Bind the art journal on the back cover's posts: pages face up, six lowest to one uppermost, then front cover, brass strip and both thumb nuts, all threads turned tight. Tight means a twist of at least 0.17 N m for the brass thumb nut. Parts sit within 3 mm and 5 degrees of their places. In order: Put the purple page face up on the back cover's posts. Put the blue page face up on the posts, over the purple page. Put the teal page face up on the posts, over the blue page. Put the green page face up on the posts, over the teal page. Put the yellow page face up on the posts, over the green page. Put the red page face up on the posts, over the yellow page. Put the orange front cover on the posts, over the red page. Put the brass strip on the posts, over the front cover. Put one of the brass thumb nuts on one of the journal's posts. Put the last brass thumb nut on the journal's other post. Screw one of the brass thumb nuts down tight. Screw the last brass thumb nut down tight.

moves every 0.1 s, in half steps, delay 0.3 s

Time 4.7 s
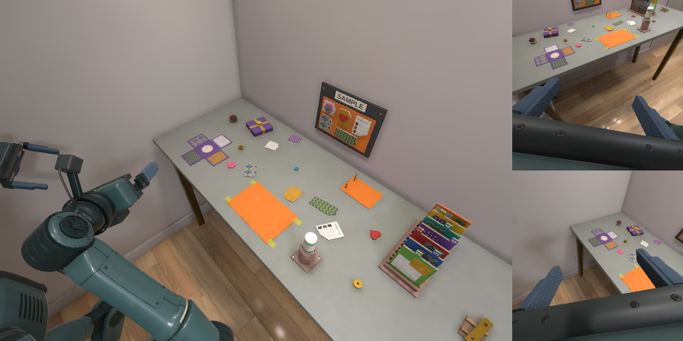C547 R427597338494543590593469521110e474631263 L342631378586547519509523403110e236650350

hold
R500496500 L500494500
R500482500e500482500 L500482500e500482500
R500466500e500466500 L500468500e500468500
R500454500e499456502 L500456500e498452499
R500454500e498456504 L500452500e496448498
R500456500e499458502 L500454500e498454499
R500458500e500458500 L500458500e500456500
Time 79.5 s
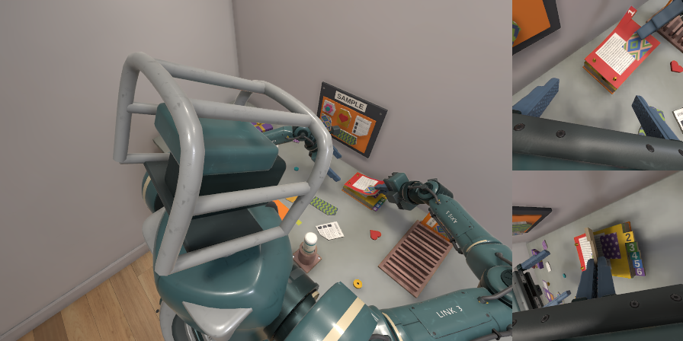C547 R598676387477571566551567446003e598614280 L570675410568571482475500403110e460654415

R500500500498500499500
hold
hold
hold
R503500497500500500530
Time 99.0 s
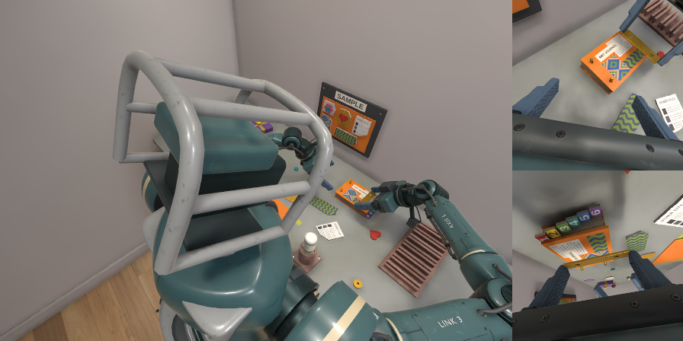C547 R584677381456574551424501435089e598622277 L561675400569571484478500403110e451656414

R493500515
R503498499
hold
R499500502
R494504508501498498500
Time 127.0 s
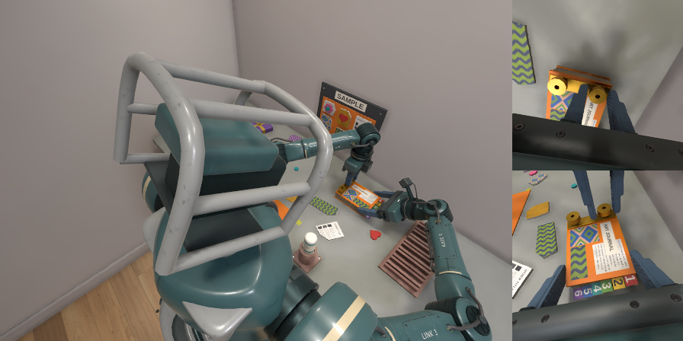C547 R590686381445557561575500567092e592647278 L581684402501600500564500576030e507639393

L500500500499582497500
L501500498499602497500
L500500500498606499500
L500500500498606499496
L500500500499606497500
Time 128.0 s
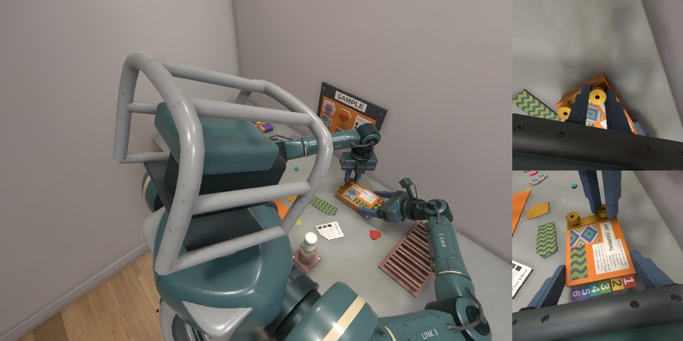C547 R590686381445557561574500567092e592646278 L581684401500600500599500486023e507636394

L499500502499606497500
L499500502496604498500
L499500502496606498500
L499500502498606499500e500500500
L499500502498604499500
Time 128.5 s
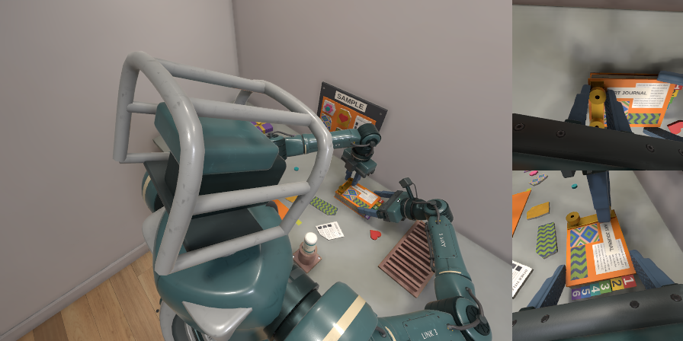C547 R590686381445557561574500567092e592646278 L581685401500600501541501409023e506634395

L499500502496606498500
L499500502496606498500
L498500504498606499500
L500500504498606499500
L500500504498606499500
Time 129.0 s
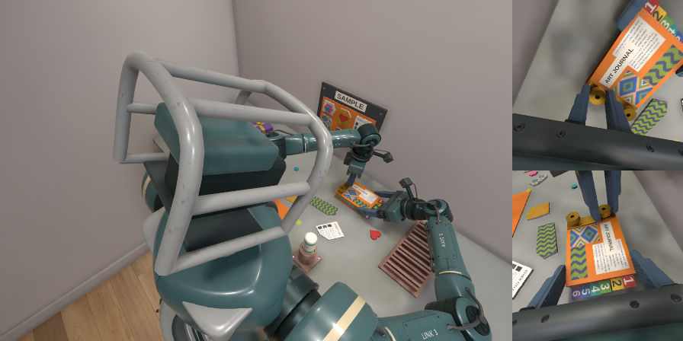C547 R590686381445557561575500567092e592646278 L581685401500600500445500417024e506633396

L500500504498606499500
L500500504499604497500
L500500504499606497500
L501500503501606498500
L503500503501606498500
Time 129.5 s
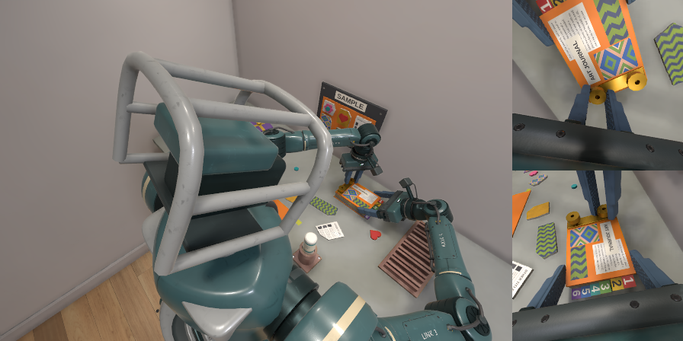C547 R590686381445557561575500567092e592646278 L581685401500600500400500492023e506630397

L503498503498604499500
L503498503498598499500
L502498501499566497500
L502498501499530497500
L502498501498510499500
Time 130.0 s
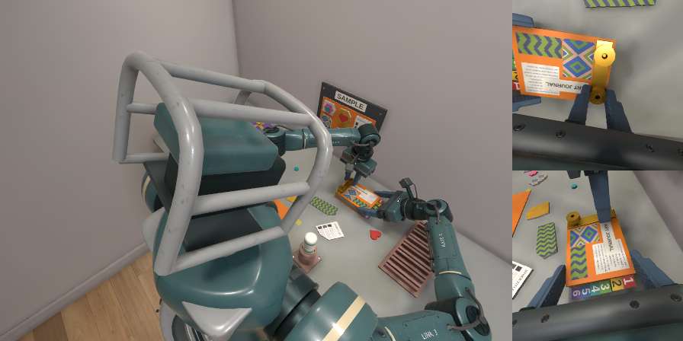C547 R590686381445557561575500567092e592647278 L581685401499600500448499586023e506628397

hold
hold
L500498500500456500510e499510497
L500498500500410500507
L499500497500396500500
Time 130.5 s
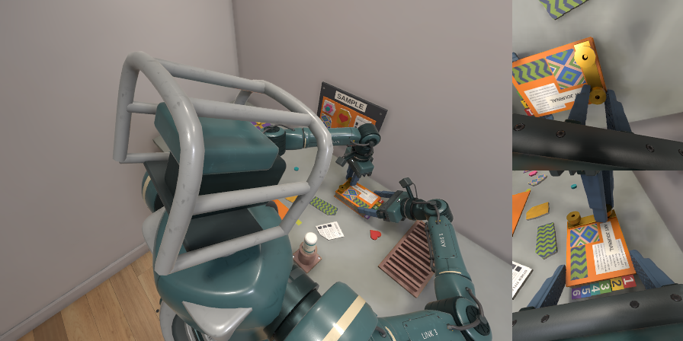C547 R590686381446557561575500566092e592646278 L581685401500600500478499598023e506628398

L501502498502396501500
L500502500501394503500
L500500500499394502500
L500500500502394501500
L498500499502394501500
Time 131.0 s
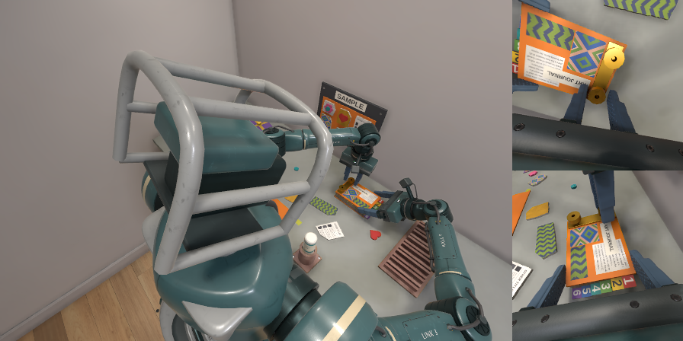C547 R590686381446557562575500566092e592646278 L581685401500600501418500558030e506630397

L498500499502394501500
L499500502502394501500
L500500500502396501500e502514495
L501500498502396501500
L500500500500394500500
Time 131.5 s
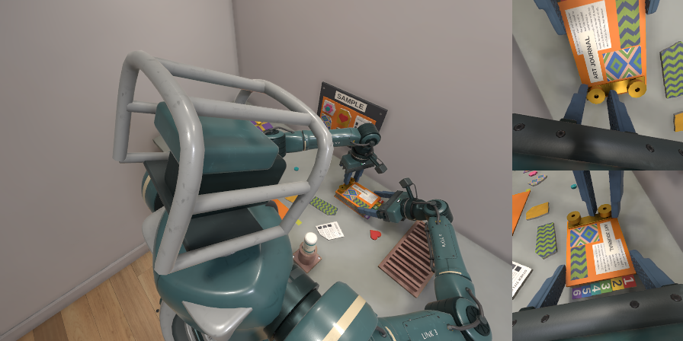C547 R590686381446557562575500566092e592646278 L581685401500600500408500461030e506631397

L500500500500394500500
L500500500501394503500
L501500498501394503500
L500500500502394501500
L500500500502394501500
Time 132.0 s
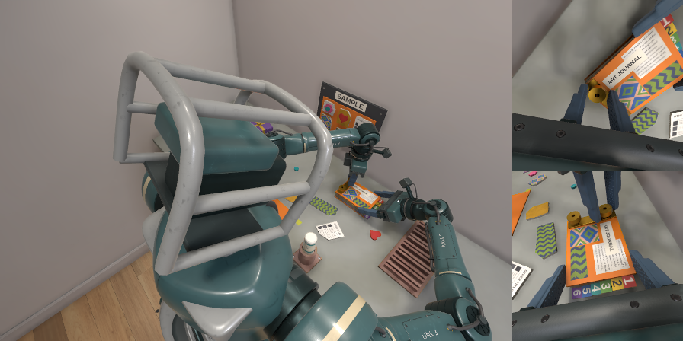C547 R590686381446557561575500566092e592647278 L581685402500600500483500402030e506633396

L500500500501394503500
L500502500501394503500e502512490
L498502499502394501500
L498500499502394501500
L500500500501394503500
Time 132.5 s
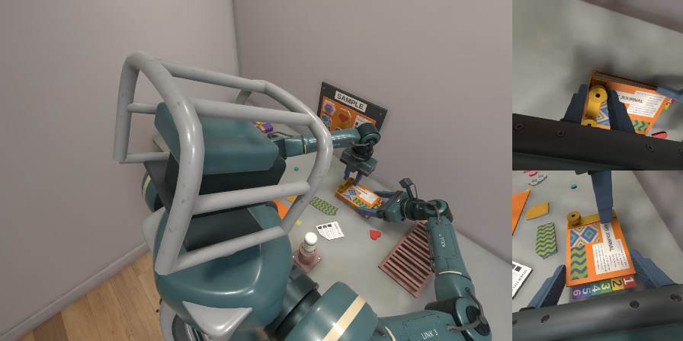C547 R590686381446557561575500566092e592647278 L581684401500600500574500433030e507634395

L500500500501396503500
L500500500501394503500
L500500500502394501500
L501500498502394501500
L500500500501400503500e503510488
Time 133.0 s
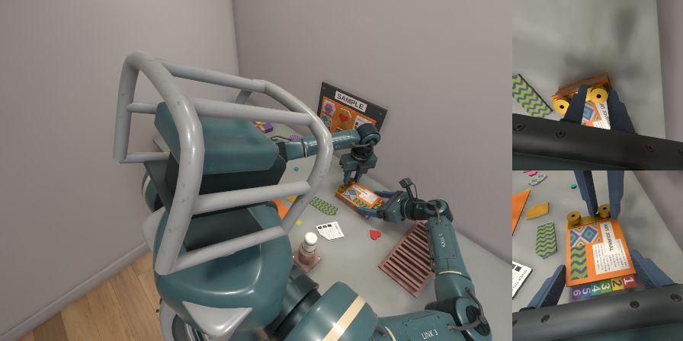C547 R590686381446557561575500566092e592646278 L581685401500600500596500526030e507637393

L500500500501434503500
L500500500502478501490
L500500500500534500500
L500500500498582499500
L500500500498602499500
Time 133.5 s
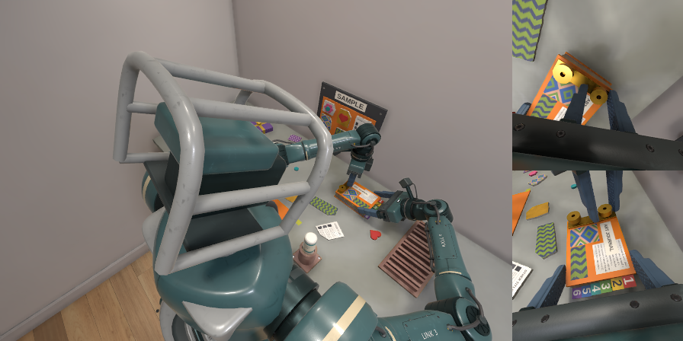C547 R590686381446557561575500566092e592647278 L581684401500600500540500592030e507639391

L500500500499606497500
L498500499496606498496
L498500499496604498500
L500500500499606497500
L500500500499606497500
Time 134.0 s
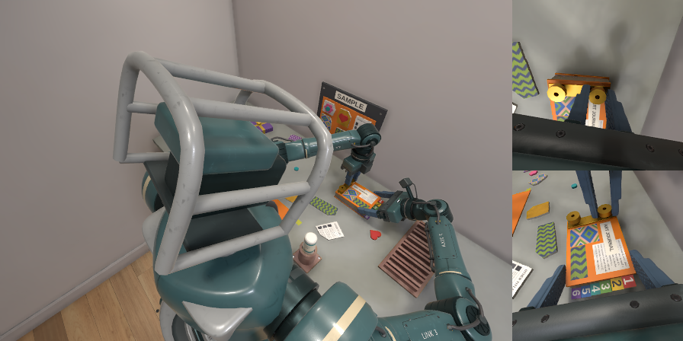C547 R590686381445557561574500567092e592646278 L581685402500600501589500545024e507638393

L500502500498606499500
L500502500498606499500e500498500
L500500500497606497500
L500500500496606498500
L500500500498606499500
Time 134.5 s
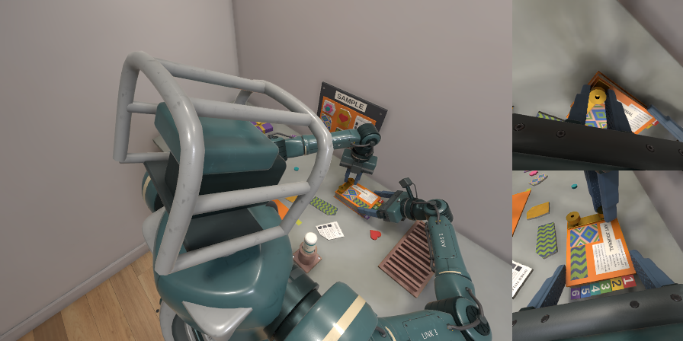C547 R590686381445557561574500567092e592646278 L581685401500600500586500449024e507635394

L500500500498606499500
L499500502496606498500
L499500502496606498500
L499500502498606499500
L499500502498606499500
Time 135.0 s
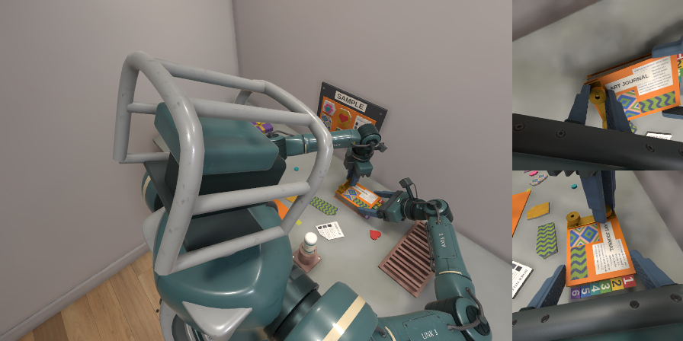C547 R590686381445557561575500567092e592646278 L581685401500600501502501400024e507633395

L499498502498606499500
L499498502498606499500
L501498503498606499500
L501498503498604499500e501500498
L500498500498606499500
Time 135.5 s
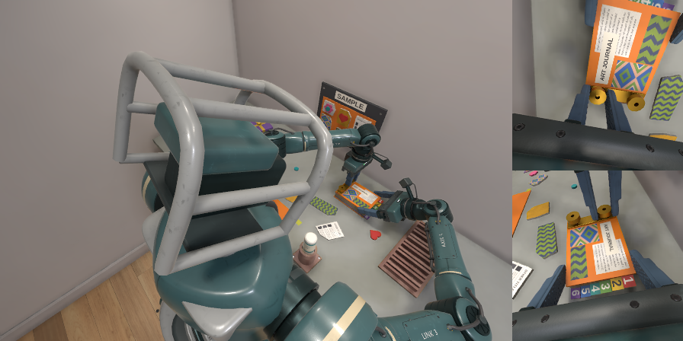C547 R590686381445557561575500567092e592646278 L581685401500600500417500445024e506631396

L501498498498606499500
L500498500498606499500
R500500500500500500500 L500498500499606497500
L500498500497606497500
L503498499496600498500
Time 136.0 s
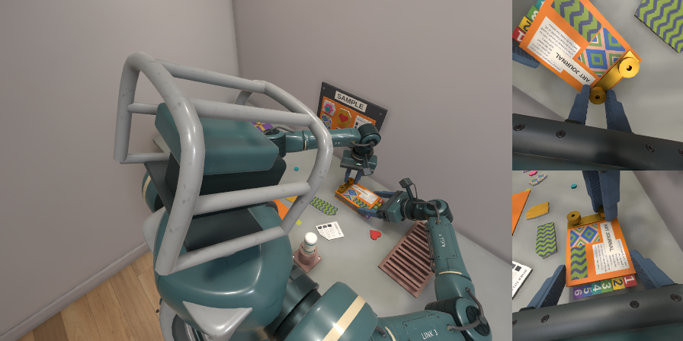C547 R590686381446557561575500567092e592647278 L581685402499600500409499541024e506630397

L501498498498566499500
L501498498500530500500
L500498500500510500500
hold
hold
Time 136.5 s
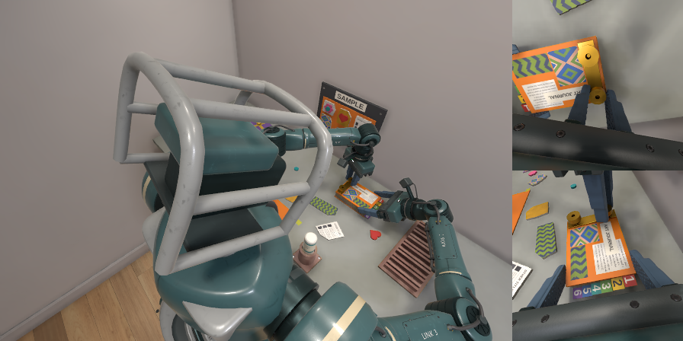C547 R590686381446557561575500566092e592647278 L581685401500600500473500596024e506629397

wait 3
L498498499
hold
hold
L500498500
R500500500 L500498500498494499510
L500498500500456500506
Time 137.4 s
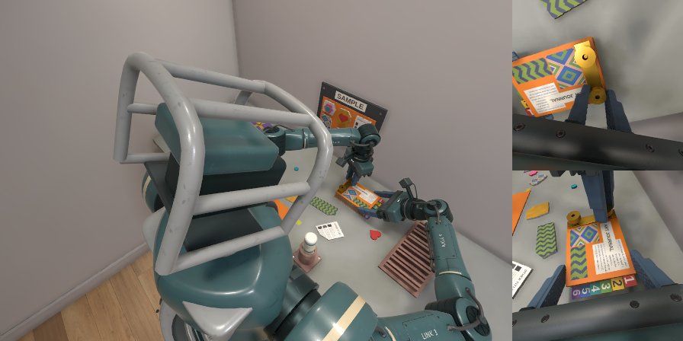C547 R590686381445557561575500567092e592647278 L581685401500600501477499597024e506629398

L500498500500416500500
L500500500499398502500
L498500499501396503500
L498500499502396501500e499514497
L500500500502394501500
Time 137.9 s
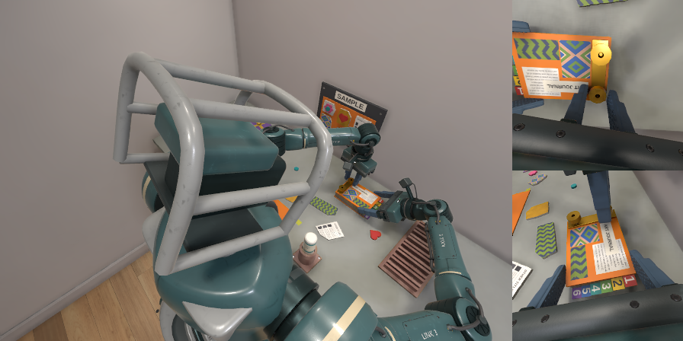C547 R590686381446557561575500566092e592647278 L581685401500600500439500579030e506629398

L500502500502394501500
L500500500502394501500
L500500500500396500500
L500500500500394500500
L500500500501394503500
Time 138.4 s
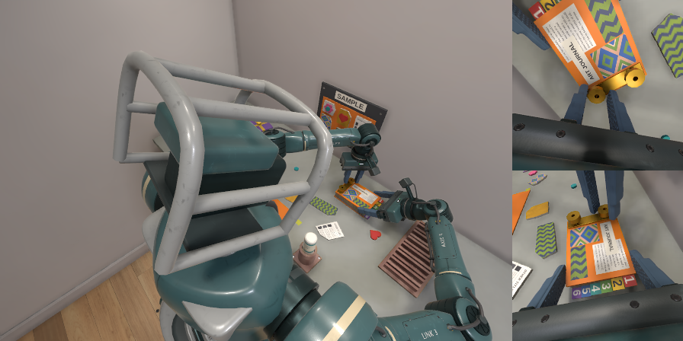C547 R590686381446557561575500567092e592646278 L581685401500600501400500491030e506631397

L500500500501394503500
L500500500502394501500
L500500500502394501500
L500500500502394501500e500512496
L500500500501394503500
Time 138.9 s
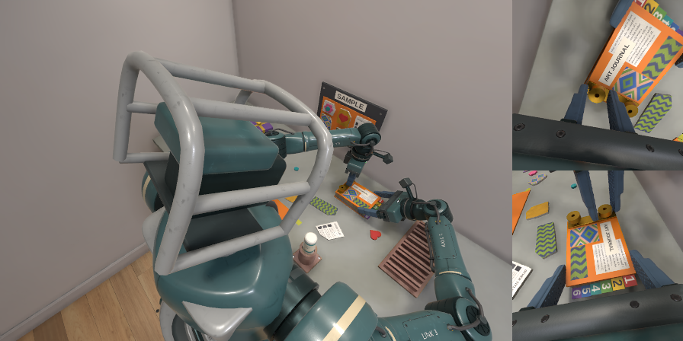C547 R590686381446557561575500567092e592646278 L581685401500600500454500411030e506632396

L500500500501396503500
L500500500502394501500
L499502497502394501500
L498502499502394501500
L500500500501394503500
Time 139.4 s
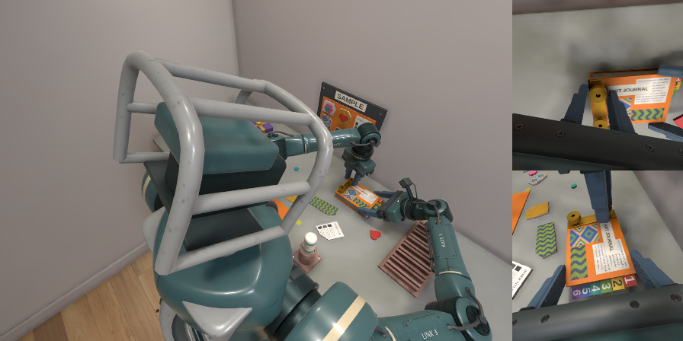C547 R590686381446557561575500567092e592646278 L581684402500600500550500413030e507634395

L500498500501396503500e504510491
L501500498502394501500
L500502500502394501500
L499500502501396503500
L500500500501396503500
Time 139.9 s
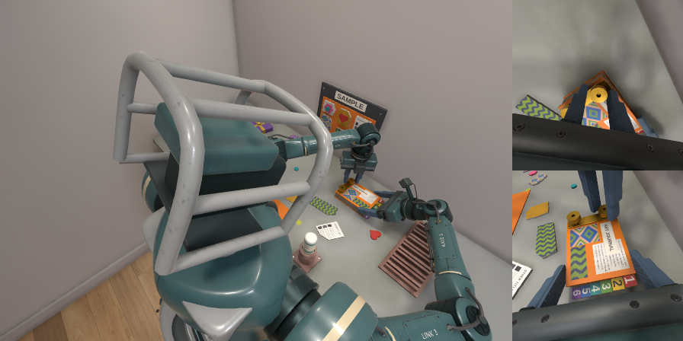C547 R590686381446557561575500567092e592647278 L581684401500600500600500496030e507636394

L501500498501394503500
L500500500502400501500
L498500499502434501500e501512492
L499500502502476501489
L500500500500534500500
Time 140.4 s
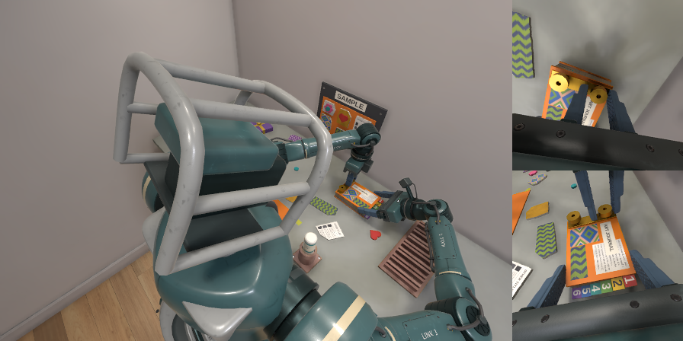C547 R590686381446557561575500567092e592647278 L581684401500600500558500582030e507638392

L500500500498582499500
L500500500498602499500
L501500498498606499500
L501500498496606498493
L499500497496606498504
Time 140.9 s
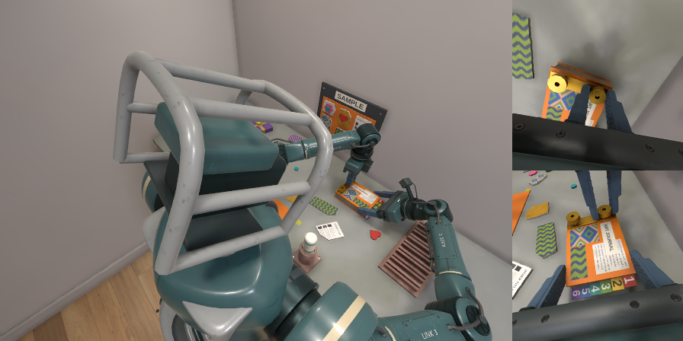C547 R590686381446557561575500567092e592646278 L581684402500600501573499569024e507639392

L498500499498606499500
L498502499498606499500
L498502499496604498500
L498502499496606498500
L498502499498606499500
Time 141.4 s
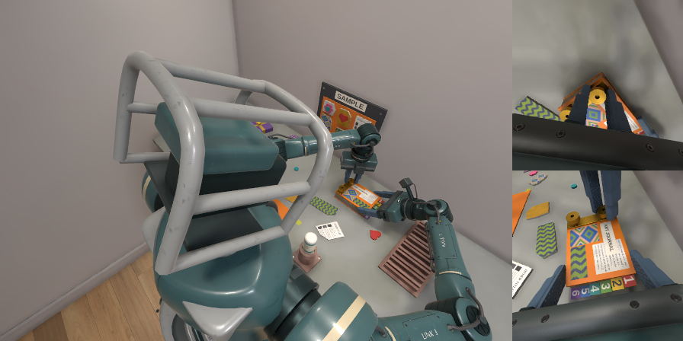C547 R590686381445557561575500567092e592647278 L581685401500600501597500475024e507636394

L498500499498606499500e502500501
L498500499496606498500
L497500501496606498500
L497500501496604500500
L499500502497604501500
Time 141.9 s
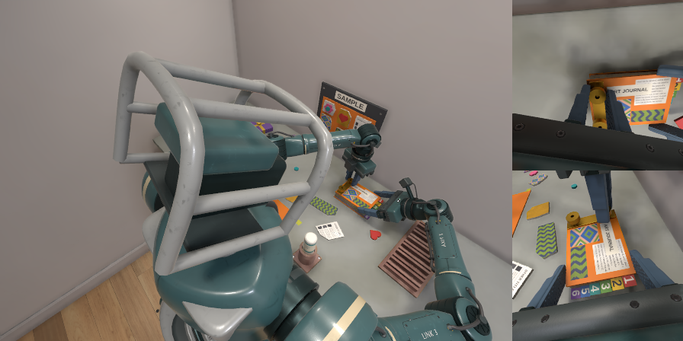C547 R590686381445557561575500567092e592646278 L581685401500600501531501405024e507634395

L499500502498604499500
L498500504496606498500
L498500504496604500500
L498500504498604499500
L498500504500606500500
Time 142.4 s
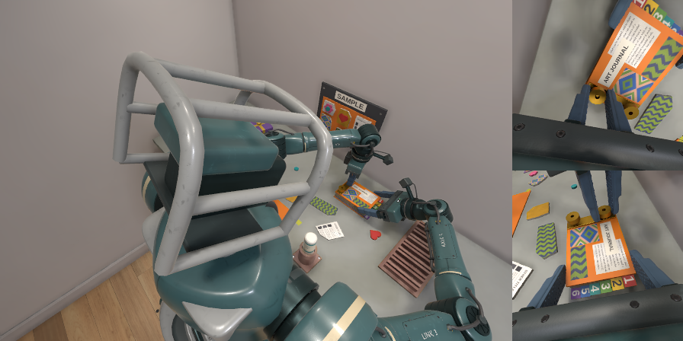C547 R590686381445557561575500567092e592647278 L581685401500600501436501423024e506632396

L500500504500606500500
L500500504498604499500
L500500504498604499500
L501500503498606499500
L501500503499606497500
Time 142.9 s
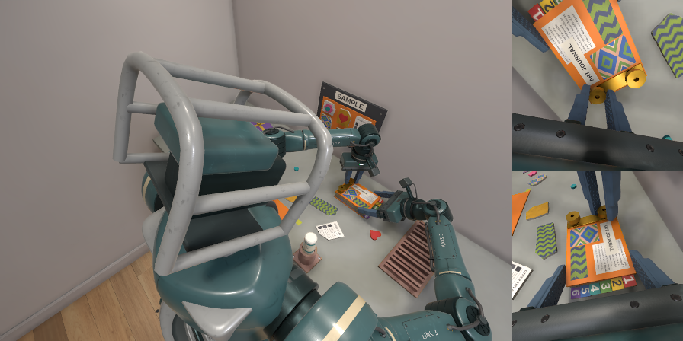C547 R590686381446557561575500566092e592647278 L581685401500600500401500512024e506630397

L501500503499604497500e499502502
L501500503499598497500
L502500501499566497500
L504498502498532499500
hold
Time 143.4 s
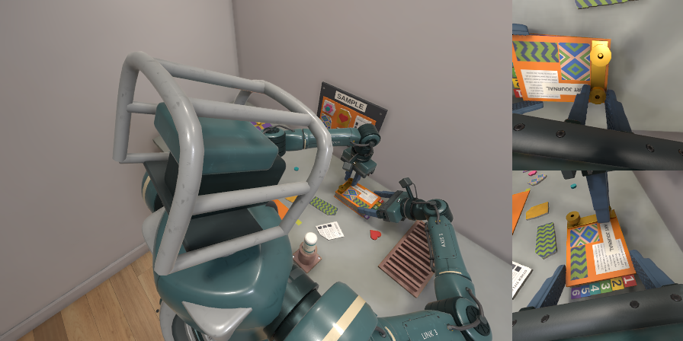C547 R590686381446557561575500566092e592646278 L581685401499600500456499590024e506629397

L502500501499502497500
hold
hold
L500500500500456500510
L500498500500412500506
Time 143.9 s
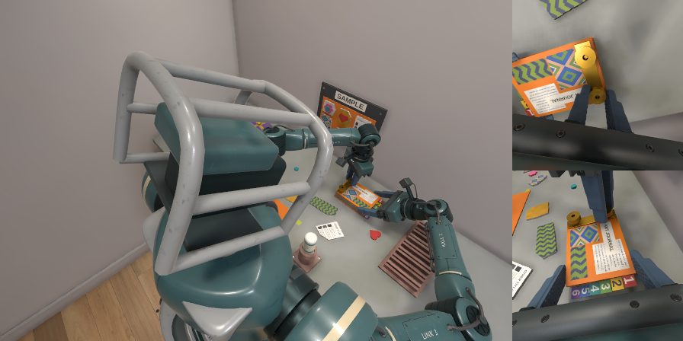C547 R590686381446557562575500566092e592646278 L581685401500600501478499598024e506629397

L500500500500396500500
L500500500499394502500
L501500498501396503500
L501500498502396501500
L500500500502394501500e499510497
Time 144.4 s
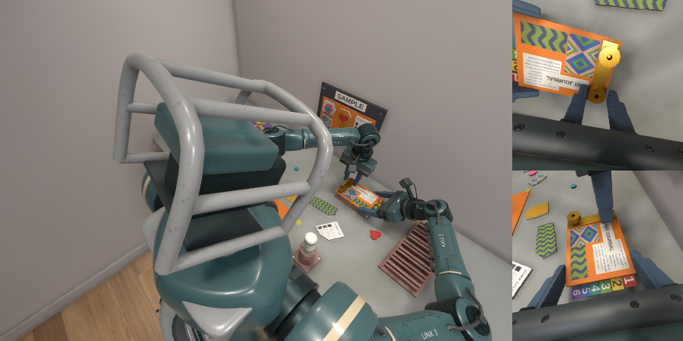C547 R590686381446557561575500566092e592647278 L581685402500600500425500566030e506629397

L499500502502394501500
L500502500502396501500
L500500500502396501500
L500500500500394500500
L500500500500396500500
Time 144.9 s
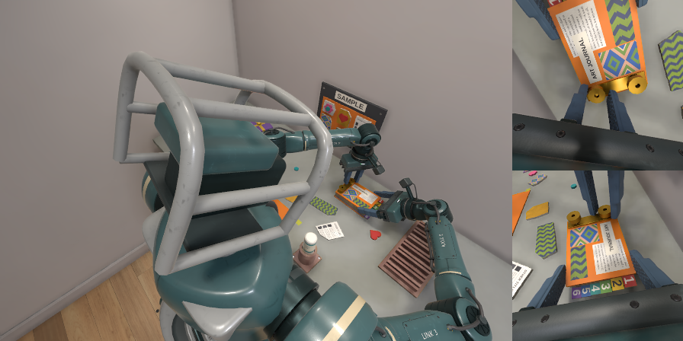C547 R590686381446557561575500566092e592647278 L581685401500600500404500473030e506631396

L500500500501396503500
L500500500501396503500e501512492
L500500500502394501500
L498500499502396501500
L501500498502396501500
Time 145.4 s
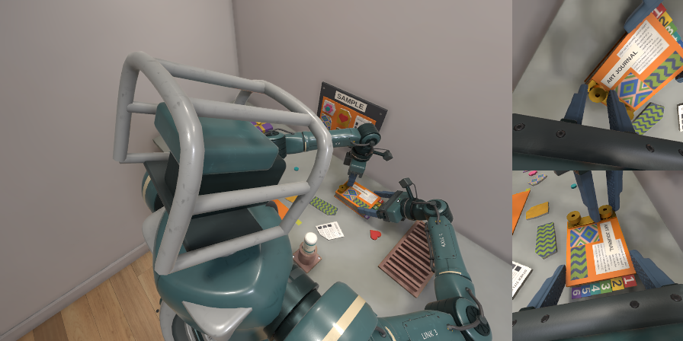C547 R590686381446557561575500566092e592647278 L581685401500600500471500404030e506632396

L500502500501394503500
L500500500501396503500
L500500500502396501500
L499500497502396501500
L498500499501394503500
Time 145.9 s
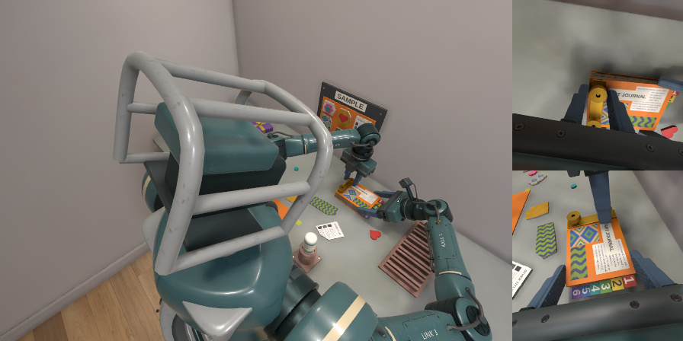C547 R590686381446557561575500566092e592646278 L581685401500600499565500424030e506634395

L500500500501396503500e502512490
L500500500502396501500
L500502500502396501500
L500500500501394503500
L501500498501396503500
